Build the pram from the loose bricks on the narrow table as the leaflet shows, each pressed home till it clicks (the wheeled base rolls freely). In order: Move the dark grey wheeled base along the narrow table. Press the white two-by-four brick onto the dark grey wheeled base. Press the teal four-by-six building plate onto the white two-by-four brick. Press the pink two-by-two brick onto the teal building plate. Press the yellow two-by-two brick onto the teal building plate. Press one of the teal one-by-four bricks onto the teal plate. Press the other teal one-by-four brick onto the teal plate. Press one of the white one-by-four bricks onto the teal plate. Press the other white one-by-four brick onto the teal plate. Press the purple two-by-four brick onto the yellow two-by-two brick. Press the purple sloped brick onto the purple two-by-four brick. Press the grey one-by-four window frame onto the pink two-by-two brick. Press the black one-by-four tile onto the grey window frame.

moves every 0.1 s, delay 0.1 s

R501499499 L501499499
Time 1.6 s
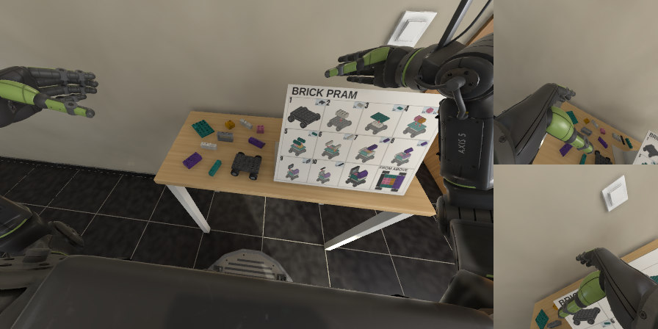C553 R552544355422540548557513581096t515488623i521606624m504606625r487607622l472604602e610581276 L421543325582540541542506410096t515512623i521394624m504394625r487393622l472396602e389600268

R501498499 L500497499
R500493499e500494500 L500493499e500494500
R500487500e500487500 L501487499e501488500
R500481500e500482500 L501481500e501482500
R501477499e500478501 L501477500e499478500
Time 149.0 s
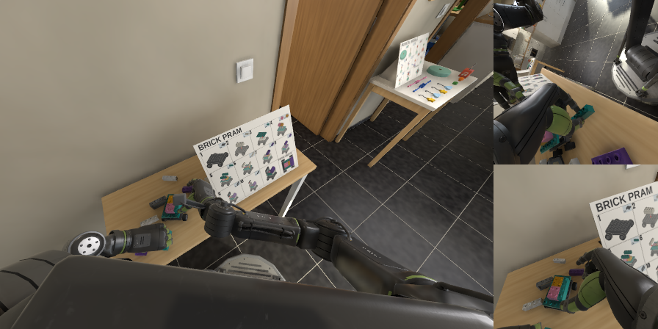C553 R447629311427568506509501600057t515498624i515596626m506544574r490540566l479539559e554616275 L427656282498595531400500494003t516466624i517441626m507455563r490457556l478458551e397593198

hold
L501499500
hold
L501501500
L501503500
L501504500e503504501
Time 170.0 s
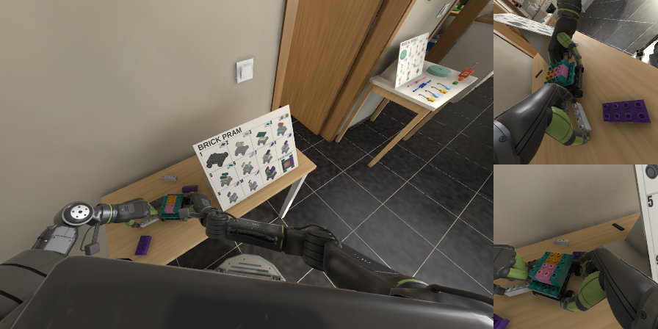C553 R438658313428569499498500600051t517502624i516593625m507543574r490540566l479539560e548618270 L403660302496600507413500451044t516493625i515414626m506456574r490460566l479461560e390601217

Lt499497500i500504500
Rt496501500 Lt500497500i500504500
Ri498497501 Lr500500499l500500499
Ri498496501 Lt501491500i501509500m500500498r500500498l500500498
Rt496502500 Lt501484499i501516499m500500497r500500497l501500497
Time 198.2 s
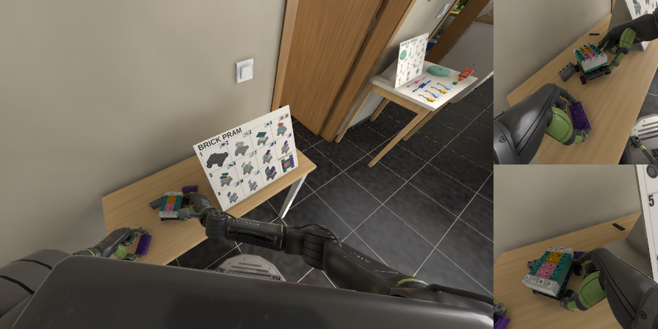C553 R437658313428569499498500600051t517503624i516594626m507544568r490541560l479540554e547618271 L404660280534594501503500400039t515490624i515417626m506455563r490457556l478458551e422604191

L500480501500502500500
Rm500500499r500501499 L498472502501506501500
Rt497507500 L496466504502511502500e479492502
Rl500501499 L495464505503515502500
Rm500501499 L495463505503517502500
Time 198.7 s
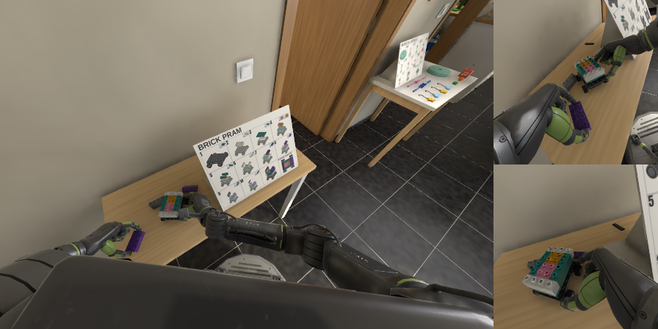C553 R437658313428569499498500600050t517503624i516594626m507544567r490542560l479540554e547618271 L402644282531595499488503401039t515490624i515417626m506455563r490457556l478458551e413600191

Rr499500499 L496464504504518501500e473491510
Rm500500499 L500463504504517500500e483501514
Rm500500499r500500499l500500499 L504460502504517500500e485502514
Rt497505501r500500499 L512459504504517500500
Rt497505500i499493500 L522460509504515499500
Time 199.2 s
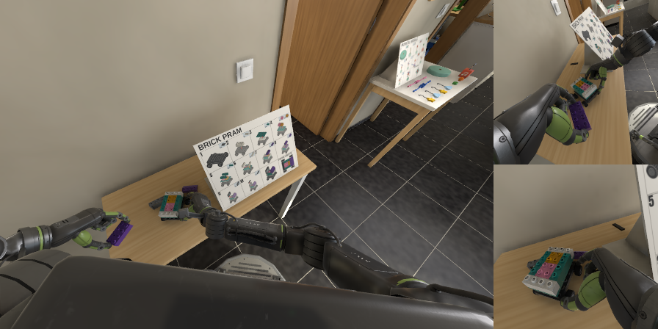C553 R438658313428569499498500600051t517503624i516594626m507544566r490542559l478541553e547618271 L403623283529596497457511410039t515490624i515417626m506455563r490457556l478458551e402598197

L525465517503515500500
Rt497507500i499492501 L521475527502516502500t500482498
L516485534501517503500
Rt497505500i499494501 L512493534500517504500
Rt497503500i499495500r500500501l500500501 L510499532500517504500
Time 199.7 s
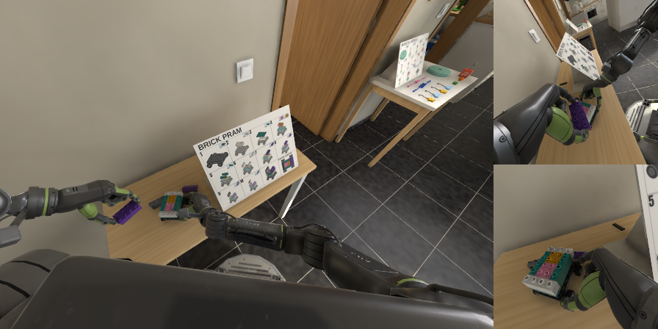C553 R438658313428569499498500600051t517503624i516594626m507544566r490542558l478541553e548618271 L413611297524597492431511428039t514490624i515417626m506455563r490457556l478458551e384593216

Rt497504500m500500501 L510504530500517502500
Ri499495501 L511508527499518501500
Rt497504500i499496501r500500501l501500501 L511512524498518501500
Rt497502501i499497501m500500502l501499501 L511514521497517501500e484476541
Rt497503500i499496500r500499502l501499502 L511517519497517501500e487474541
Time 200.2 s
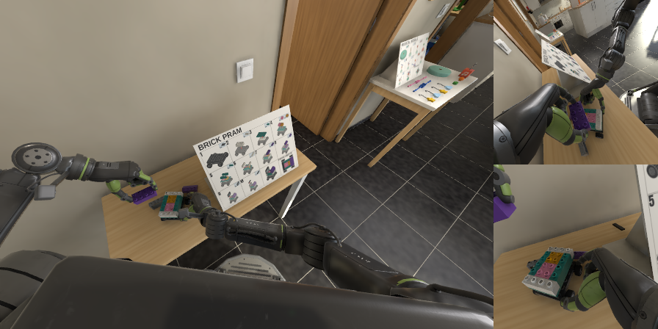C553 R438658313428569499498500600052t517503624i516594626m507544567r490542560l479540554e548618270 L418616311516597481411506455039t514490624i515417626m506455563r490457556l478458551e373582240

Rt497505500i499493500r500500501l500500501 L511518517497516501500
Rt497507500i499492501 L509518514497514501500
Rm500500499r500500499l500500499 L508518512497513501500e506505533
Ri499493501m500500498r500500498l500500498 L510521513497514501500e515522533
Rt497506501i499494501 L512524514496516501500
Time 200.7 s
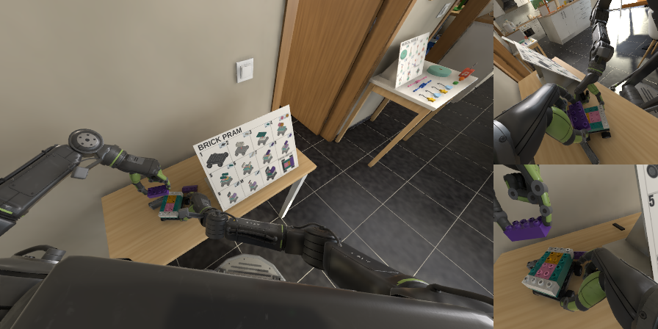C553 R438658313428569499498500600051t517503624i516594626m507544567r490541560l478540554e548618270 L422627319508596472402502481039t514490624i515417626m506455563r490457556l478458551e374580260

Ri499493501r500501498 L511523513497515502500
Rt497507500m500500499l501501499 L509521509498511502500
Ri499492501 L505513504499506501500
Rm500500501r500500501l500500501
hold
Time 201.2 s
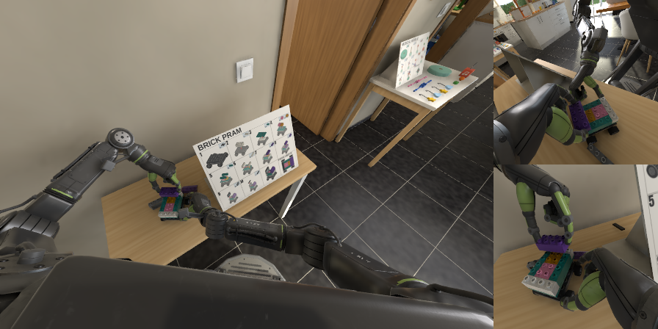C554 R437658312427569499498500600051t517503624i516594626m507544566r490542558l479541553e547618270 L426636323501594467400500499039t514490624i515417626m506455563r490457556l478458551e382589270

Rr500499502l500499502
Rm500500501
hold
hold
Rr500500499
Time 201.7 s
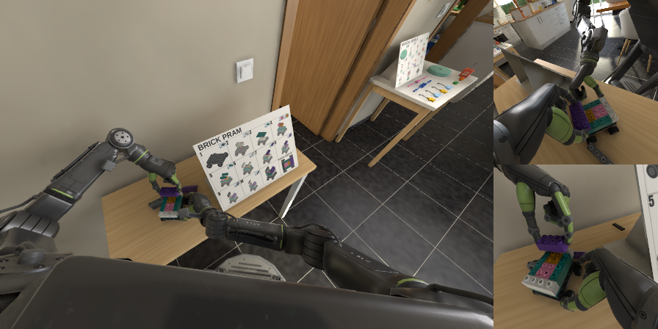C554 R438658312427569499498500600051t517503624i516594626m507544568r490541560l478540555e547618270 L426636323501594467400500498039t514490624i515417626m506455563r490457556l478458551e382589270

Rt496506500l500500499 L500499498
Rm500500499
L501499499
hold
L502500499
L504502499499500500500
L506505498499499500500
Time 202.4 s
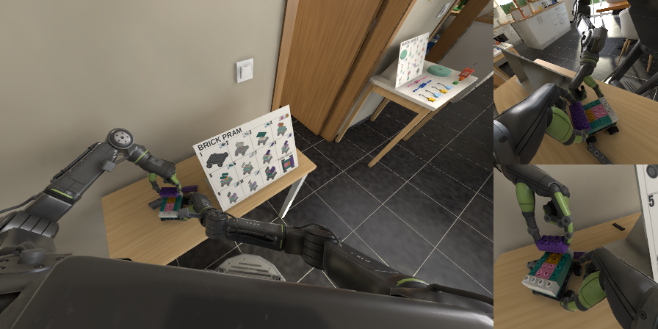C554 R438658312428569499498500600051t517503624i516594626m507544567r490541559l478540554e547618270 L426637323501594467400500498039t514490624i515417626m506455563r490457556l478458551e382590271

Rl501501500 L504506498
L502506499
L500503499
hold
hold
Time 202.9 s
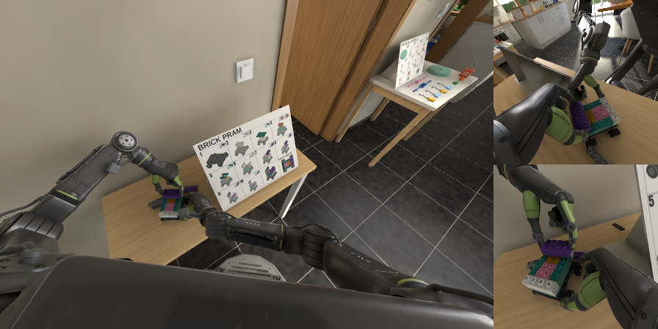C553 R437658313427569499498500600051t517503624i516594626m507544567r490541559l479541554e547618270 L427639323501594466400500497039t514489624i515417625m506455563r490457556l478458551e383591270

L499500499
L497500499t501474496i503526496
L495500499t502469494i504531494
L495500499t502467493i503533493
hold
